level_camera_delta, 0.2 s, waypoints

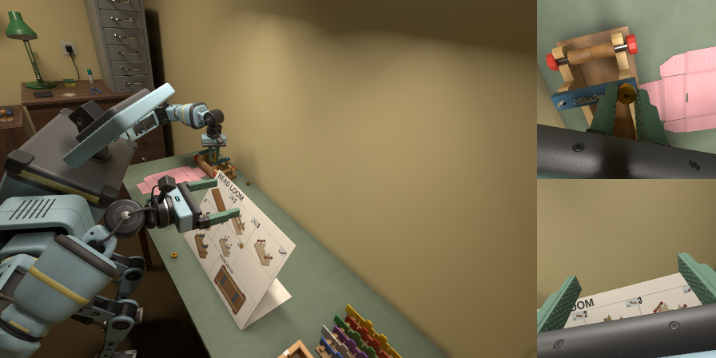R -67 387 493, 83 7 55, 55 3 -83, 110. L -200 651 1132, 0 100 -1, -96 0 -28, 21. Base. Camera 770, 6 55 83, 99 -11 0

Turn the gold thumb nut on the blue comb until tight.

R500500500 L500501500500557500490 B500500500
